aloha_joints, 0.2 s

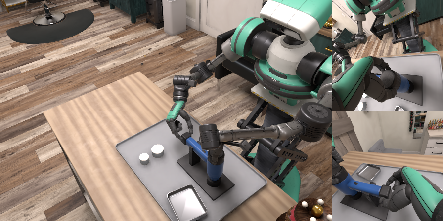R joints 37 33 -25 111 -127 66 -127, 541 -64 134, -1 69 -72, 100 0 -1, 22, tips 15 20 124, 15 70 125, 6 44 74, -10 40 66, -22 39 60. L joints 99 19 -85 46 123 -110 -108, 541 112 175, 1 -1 -100, 80 60 0, 51, tips 15 -15 124, 24 -81 125, 6 -82 125, -10 -40 60, -21 -40 55. Torso joints 252. Base. Camera 1016 555 957, -40 -63 -66, -81 58 -6
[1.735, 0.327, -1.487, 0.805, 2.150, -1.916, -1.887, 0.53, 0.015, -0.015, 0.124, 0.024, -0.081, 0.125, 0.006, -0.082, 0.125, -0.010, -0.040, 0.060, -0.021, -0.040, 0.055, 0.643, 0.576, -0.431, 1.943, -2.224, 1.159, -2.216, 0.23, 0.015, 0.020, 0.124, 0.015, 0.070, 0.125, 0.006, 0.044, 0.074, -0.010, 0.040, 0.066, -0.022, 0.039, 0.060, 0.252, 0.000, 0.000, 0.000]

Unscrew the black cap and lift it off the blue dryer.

[1.733, 0.339, -1.483, 0.821, 2.153, -1.900, -1.861, 0.38, 0.018, -0.051, 0.114, 0.022, -0.063, 0.122, 0.006, -0.063, 0.121, -0.010, -0.041, 0.057, -0.021, -0.040, 0.053, 0.643, 0.576, -0.431, 1.943, -2.224, 1.159, -2.215, 0.11, 0.016, 0.033, 0.122, 0.016, 0.059, 0.123, 0.006, 0.044, 0.072, -0.010, 0.040, 0.064, -0.021, 0.039, 0.058, 0.252, 0.000, 0.000, 0.000]
